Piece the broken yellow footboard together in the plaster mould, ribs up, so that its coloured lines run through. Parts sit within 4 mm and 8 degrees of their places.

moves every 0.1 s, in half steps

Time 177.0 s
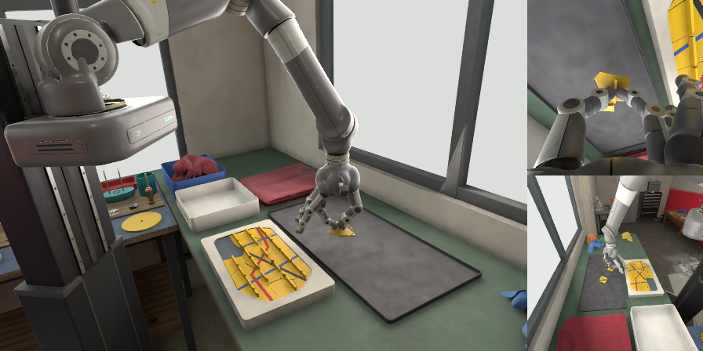C521 R539614449501600500400501508000t500489675i530604671m500510677r470606671e489461465

R370502495500476502500i500491504r500499500e496438462
R375500492500478502500r500497501e505446450
R394500495500482502500i500495502r500498501e511460447
R414500496500486502500r500496502
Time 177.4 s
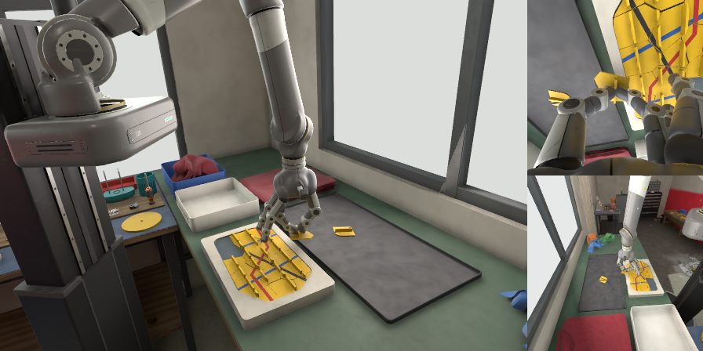C521 R513614448501600500400501491000t500489675i530595675m500510677r470602673e491449453

R424502496500486502500r500496502
R418502494500484502500e539496402
R408500493500484502500
R398500497502482502500r500497501
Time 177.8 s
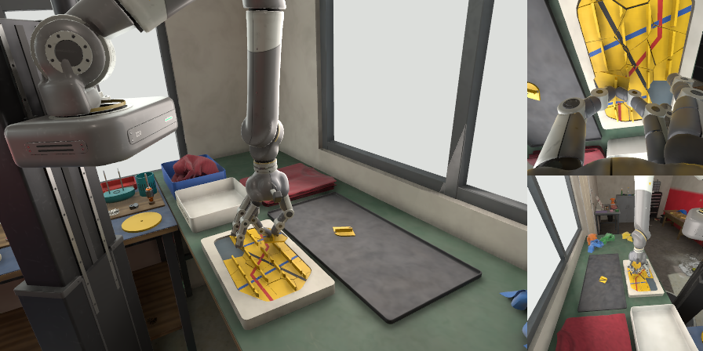C521 R494614447500600499402500479000t500489675i530595676m500510677r470598675e498447434

R386502498502480502500
R382506496500478502500
R402516497500480500500r500498501
R430526498502486500500
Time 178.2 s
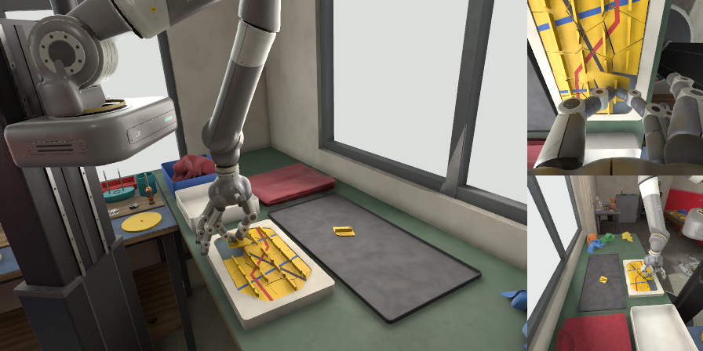C521 R470616446500600500407500464000t500489675i530595676m500510677r470596676e505457425

R462524498502492502500
R486516499
R498508500
hold
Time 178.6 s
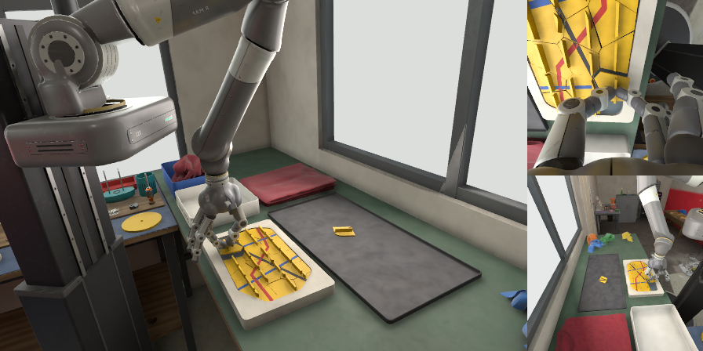C521 R465620446500600501408500460000t500489675i530595676m500510677r470595677e507464424

hold
hold
hold
hold
hold
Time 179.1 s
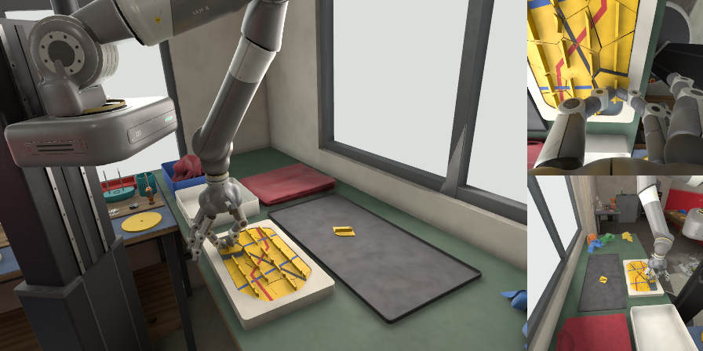C521 R465620446500600501408500460000t500489675i530595676m500510677r470594677e507464424

R502508500498498500500
R504516502498496498500
R502516502
R500512500
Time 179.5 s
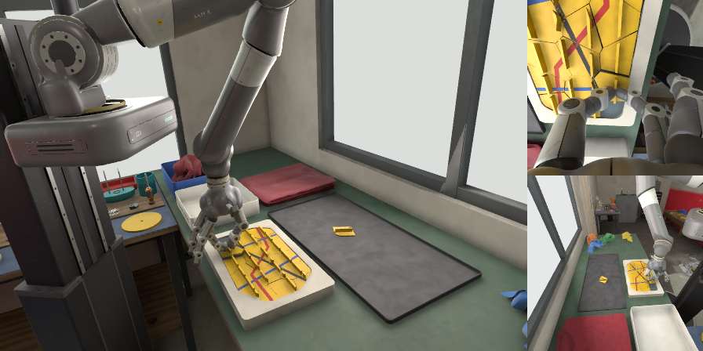C521 R465622446500600500409500459000t500489675i530595676m500510677r470594677e508467425

R500510498
R500510498
R502506500
R502504498
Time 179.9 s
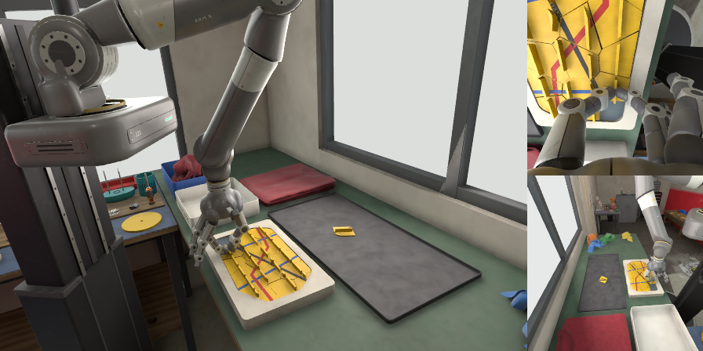C521 R465625446500600500409500459000t500489675i530595676m500510677r470594677e509469425

hold
hold
hold
Rt500512495m500481491
R500498500t500504498m500493497
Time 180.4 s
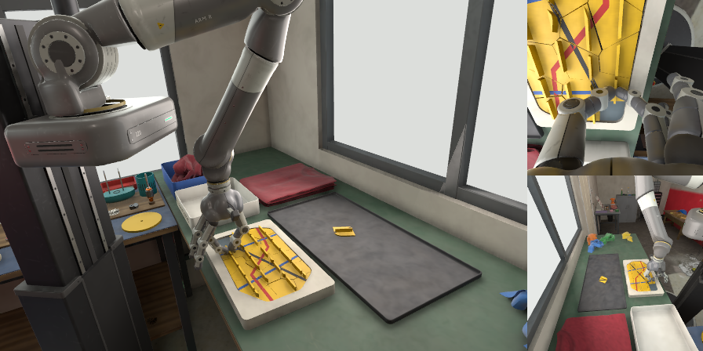C521 R466625446500600500409500459000t500489675i530595676m500510677r470594677e509469425

Rt500499500m500501500
R500498500t500498500m500502500
R500496500t500497500m500503500
R500494500t500496500m500503500
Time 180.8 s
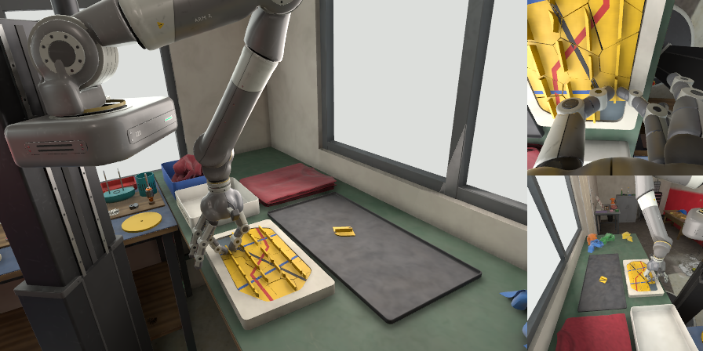C521 R466624446500600500409500459003t500487675i530595676m500512678r470594677e508469425

R500486500t500491500i500514493m500508500r500515492
R502476500i500517491r500522487
R518460505500494500500i500517490r500523486
R543452512500486500500i500516489r500516489
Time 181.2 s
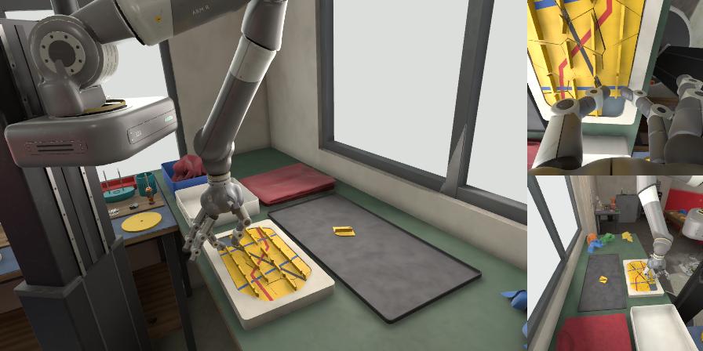C521 R467619446501600500410500457017t500479675i530609669m500520678r470613666e506461426

R573468520500476502500i500514490r500510492
R600488527500470502500i500511492r500506495
R612498530500466500500i500506495
R614500532500462500500r500504496
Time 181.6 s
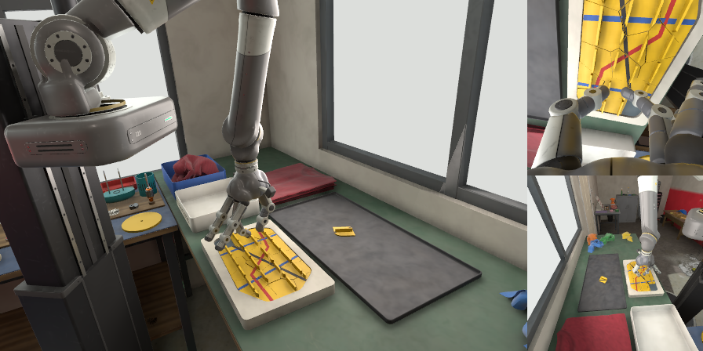C521 R487614451500600500421500439019t500478675i530624658m500520678r470622659e497448438

R614498534500460500500r500502498
R612498534500460500500i500502498r500502498
R612500530500460498500r500503497e473524567
R612500528500460498500i500503497e492530540
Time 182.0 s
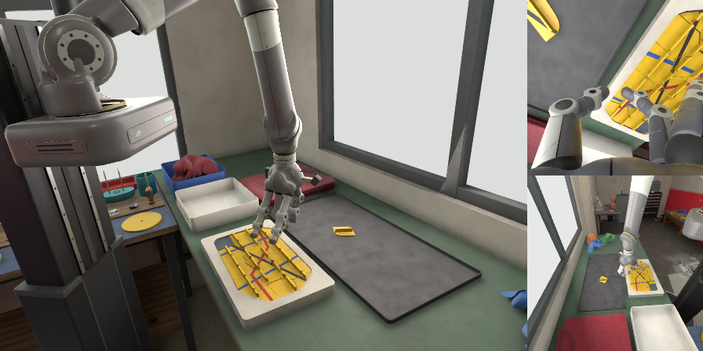C521 R512614459500600500444500417019t500478675i530622659m500520678r470622659e488449459

R612500528500460500500e503534524
R610500530500460500500r500504496e513542513
R612504530500460498500e520546503
R608508529500462498500
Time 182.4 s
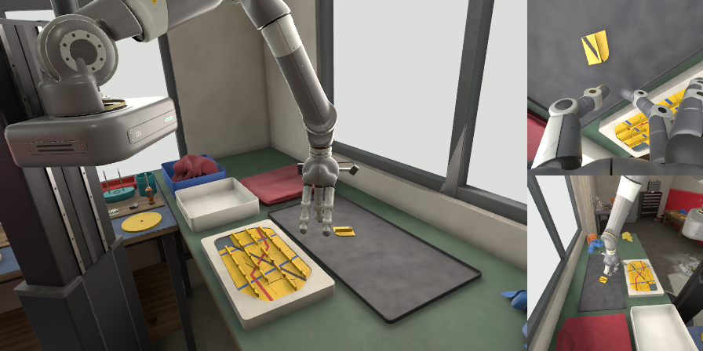C521 R534614465499600500469500405019t500478675i530622659m500520678r470622659e490459462

R589518521500470498500
R563528517502476498500
R533526510502486498500
R510516503502494498500
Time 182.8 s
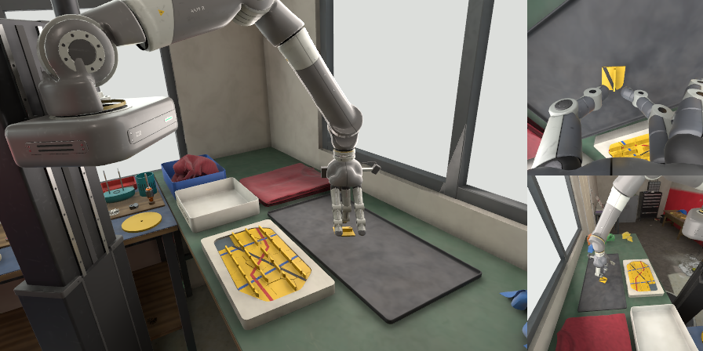C521 R552619470499600499492499400019t500478675i530622659m500520678r470622659e495470462

R502506500
hold
hold
R498500500
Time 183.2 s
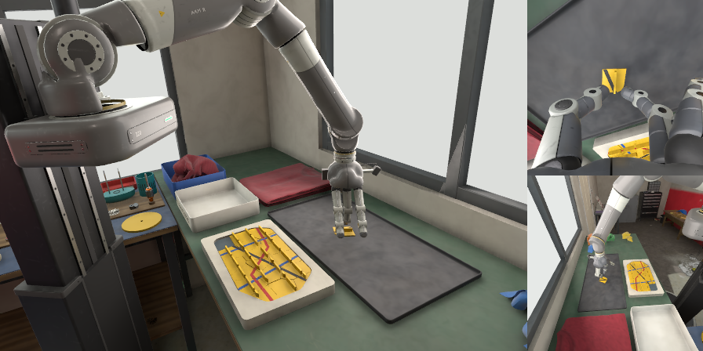C521 R553620470500600500492500400019t500478675i530622659m500520678r470622659e495471461

hold
hold
hold
R500520498t500504500i500503497m500496500r500503497
R500538498
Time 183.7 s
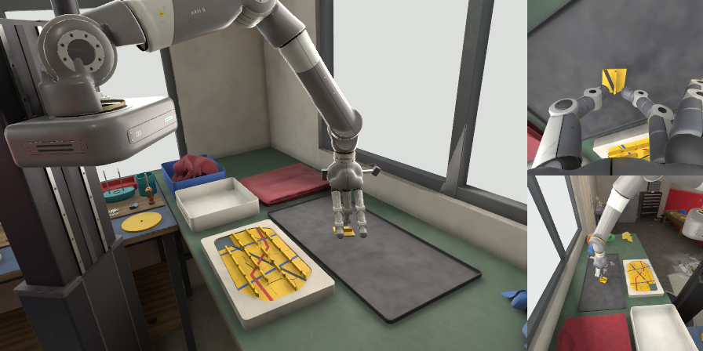C521 R552622469500600500492500400019t500478675i530622659m500520678r470622659e496472461

R500540498500498500500m500496500
R500532498t500504500i500503497m500496500r500503497
R498520498m500496500
R498510500t500504500m500496500
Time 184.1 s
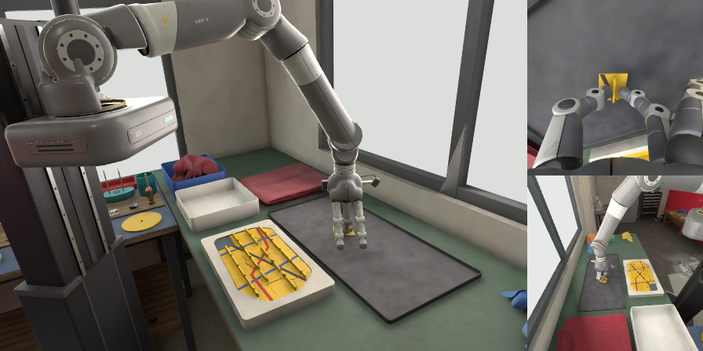C521 R552629469500600500493500400009t500483675i530621660m500515678r470621660e497478461

Rm500495500
R500502500t500503501m500496500
Rt500503501m500496500
Rt500504500m500499500
Rt500505500m500501500
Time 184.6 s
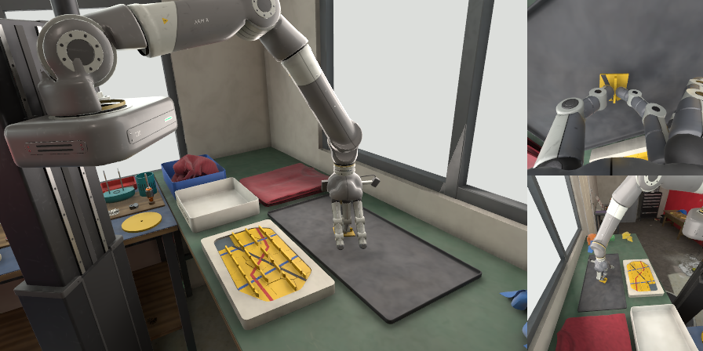C521 R552629470500600500493500400001t500487676i530621660m500511678r470621661e497478461

R500502498t500505498i500503498m500491496r500503497
R500492498t500509495i500499501m500481491r500499501
R498478498t500513493i500495504m500473487r500495504
R488452499500508500500i500492506m500475488r500493506
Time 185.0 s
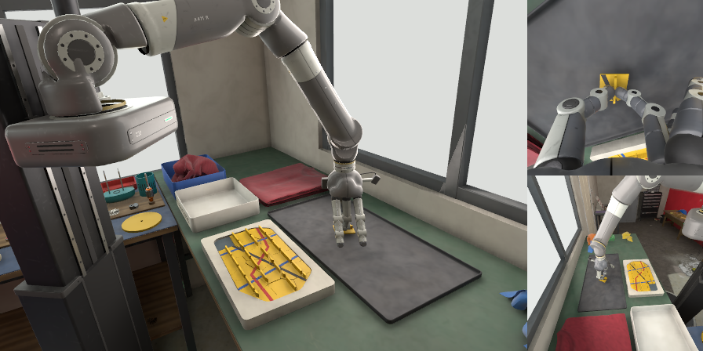C521 R552626469500600500492500400000t500488675i530619662m500509677r470617663e497476461

R470434496498516500500t500514493i500492506r500492506
R434440493498522500500i500492506r500493505
R397458489500530502500i500492505m500477488
R379480488500536502500i500492505r500498501
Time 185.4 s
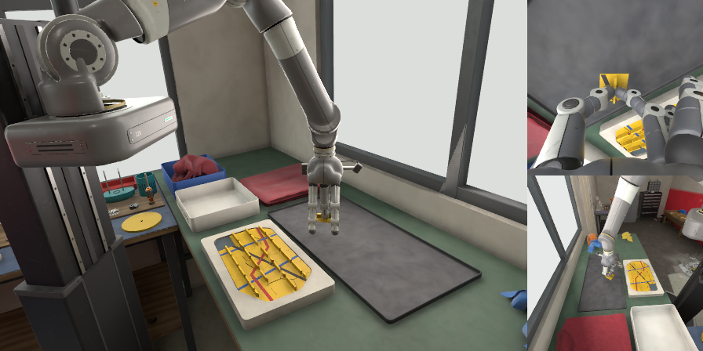C521 R535614468500600500472501404000t500488675i530609669m500509677r470607671e490460463

R377494484500540500500i500493504
R375500486500540502500i500492504
R375500486498540502500
R375500486498540502500i500493503
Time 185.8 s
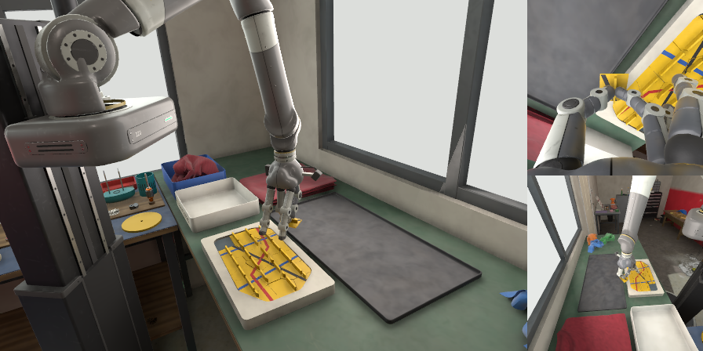C521 R511614465501600500447500415000t500488675i530601673m500509677r470603673e485450463

R373500484500540502500i500494503
R375500484500540502500
R375502482500540502500e548510425
R375502484500540502500
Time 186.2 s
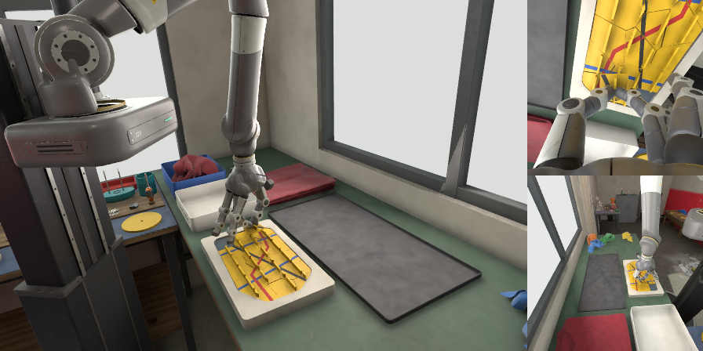C521 R482614461500600500423500436000t500488675i530596676m500509677r470603673e492448449

R379506490500540500500
R406516493500534500500
R434526493500526502500
R464524496502514502500
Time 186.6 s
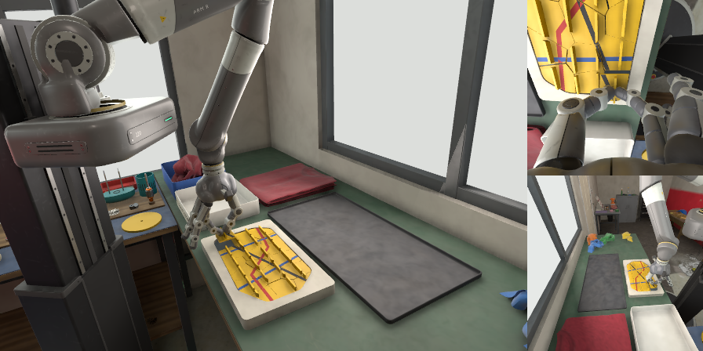C521 R460618459500600500409500459000t500488675i530595676m500509677r470603673e502460441

R486516499502506502500
R498508498
R500502498500500500500
hold
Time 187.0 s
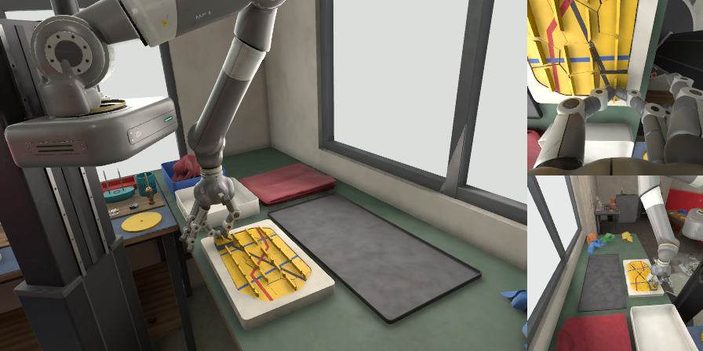C521 R459620459500600500408500460000t500488675i530595676m500509677r470603673e503464440

hold
hold
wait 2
R500510502
R500518502500498500500
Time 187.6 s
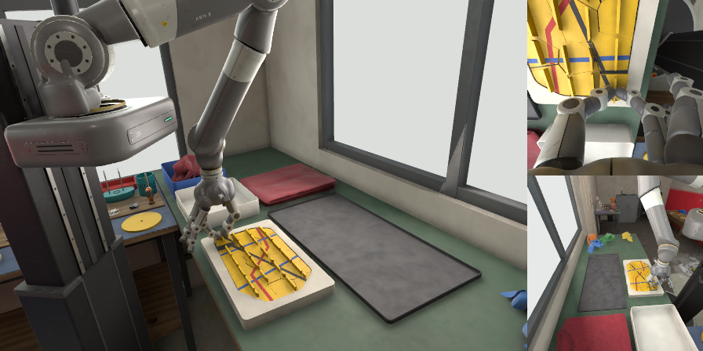C521 R459621459500600500408500460000t500488675i530595676m500509677r470603673e504465440

R500516502
R502512500
R500510500
R500508500
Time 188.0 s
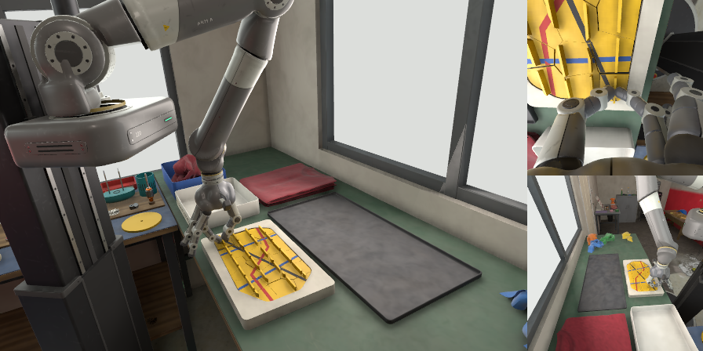C521 R459624460500600500409500459000t500488675i530595676m500509677r470603673e505469441

R500506500
R500504500
R500502500
hold
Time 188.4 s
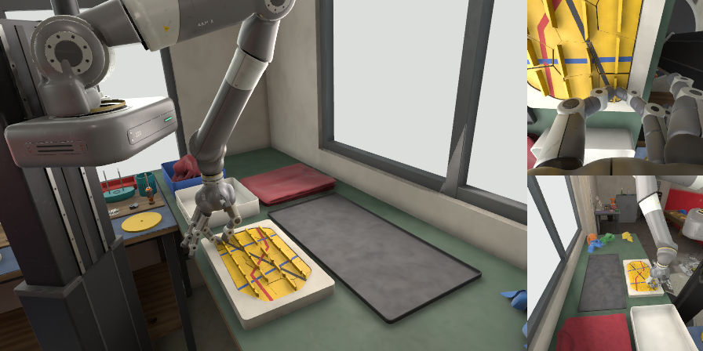C521 R459625460500600500409500459000t500488675i530595676m500509677r470603673e505470441

hold
Rt500507497m500488495r500503498
R500498500t500499500m500499500r500501500
Rt500498500m500501500
R500498500t500498500m500503500
R500496498t500497500m500504500
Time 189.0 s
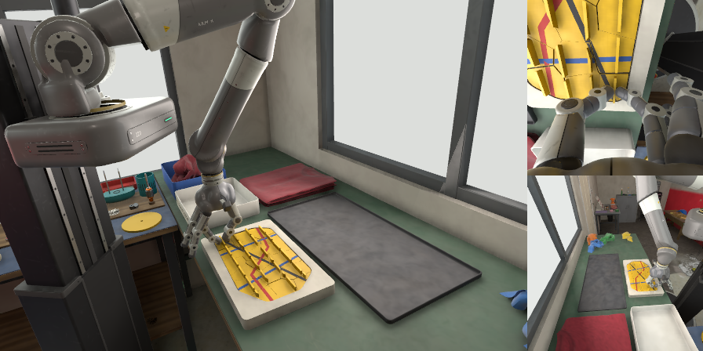C521 R459625460500600500409500459001t500486675i530595676m500511678r470603674e505470441

R500494498t500492500i500508496m500509500r500506496
R500482500t500483500i500517491m500517500r500513491
R504466500t500484500i500523486m500517500r500513491
R512448499i500519487m500512500r500512491
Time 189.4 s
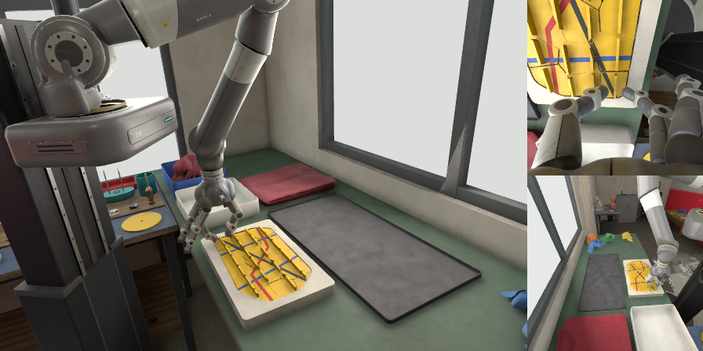C521 R460621460500600500409500459022t500476676i530606671m500522678r470611668e503465440

R522434501i500512491r500510491
R538424500i500508493r500508493
R550422499498500500500r500506495
R548438500i500502498
